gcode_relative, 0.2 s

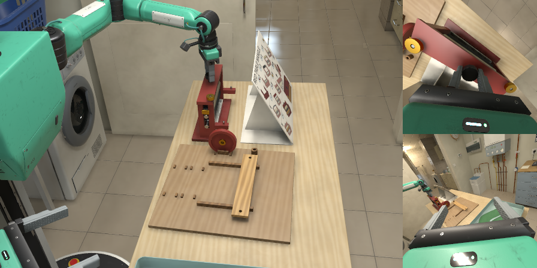R 430 -426 446, 69 71 -16, 70 -70 -11, 110. L 515 549 204, 0 0 -100, -40 91 0, 35. Base. Camera 737 -846 984, -15 79 -60, 99 14 -7

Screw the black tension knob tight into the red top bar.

T2 G91 G1 X1.0 Y0.0 Z-0.1 A0.0 B0.0 C-16.5 S24.0
